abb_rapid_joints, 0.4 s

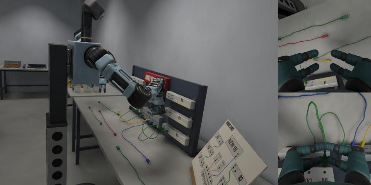R joints 41 40 -51 102 54 -97 -44, 471 -193 169, 5 0 -100, 0 100 0, 0, tips 19 -4 107, 19 6 108, -19 11 107, -19 -11 108. L joints -6 121 -39 130 88 -36 -75, 284 407 172, 2 -1 -100, 29 96 -1, 24, tips 19 20 109, 19 -20 109, -19 -20 109, -19 20 109. Torso joints 806. Base. Camera -184 -1214 589, 44 87 -22, 90 -43 9
T_ROB_R: MoveAbsJ [41.4,40.4,-51.0,101.8,54.1,-96.7,-44.4], vmax, fine, tool0;
T_ROB_R: g_MoveTo 0.0;
T_ROB_R: Set_thumb [18.6,-4.4,107.1];
T_ROB_R: Set_index [18.6,5.7,107.7];
T_ROB_R: Set_middle [-18.6,11.2,107.4];
T_ROB_R: Set_ring [-18.6,-10.7,107.5];
T_ROB_L: MoveAbsJ [-5.8,120.5,-38.6,130.5,88.5,-35.8,-75.0], vmax, fine, tool0;
T_ROB_L: g_MoveTo 24.4;
T_ROB_L: Set_thumb [18.6,20.2,109.0];
T_ROB_L: Set_index [18.6,-20.4,108.8];
T_ROB_L: Set_middle [-18.6,-20.4,108.9];
T_ROB_L: Set_ring [-18.6,20.4,109.0];
Set_torso [806.0];
Set_base [0.0,0.0,0.0];

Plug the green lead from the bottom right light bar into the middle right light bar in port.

T_ROB_R: MoveAbsJ [41.6,40.1,-51.2,101.4,53.6,-96.5,-44.4], vmax, fine, tool0;
T_ROB_R: Set_thumb [18.6,8.8,94.5];
T_ROB_R: Set_index [18.6,-14.7,85.5];
T_ROB_R: Set_middle [-18.6,-8.8,87.0];
T_ROB_R: Set_ring [-18.6,9.4,87.1];
T_ROB_L: MoveAbsJ [-5.8,120.5,-38.6,130.4,88.5,-35.8,-75.1], vmax, fine, tool0;
T_ROB_L: g_MoveTo 24.2;
T_ROB_L: Set_thumb [18.6,20.0,109.0];
T_ROB_L: Set_index [18.6,-20.6,109.0];
T_ROB_L: Set_middle [-18.6,-21.0,109.1];
T_ROB_L: Set_ring [-18.6,21.0,108.9];
Set_base [0.2,0.0,0.0];
